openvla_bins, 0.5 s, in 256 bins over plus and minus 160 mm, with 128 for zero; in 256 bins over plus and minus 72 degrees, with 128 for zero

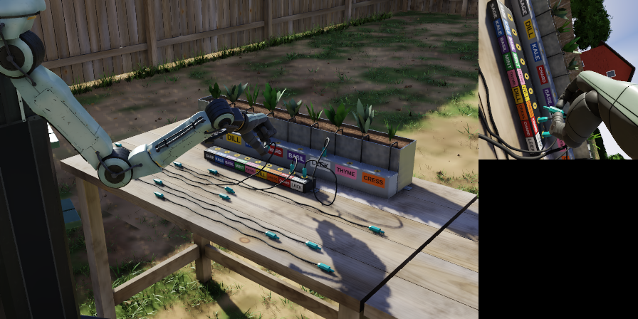R 97 -33 1714, 61 70 36, 22 -58 78, 0, tips 22 41 128, 25 66 131, 8 54 76, -14 52 68. Base. Camera 760, -3 -92 -38

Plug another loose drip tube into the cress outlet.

149 119 166 114 108 77 1 128 128 128 128 128 128 128 128 128 128 128 128 128 128 128
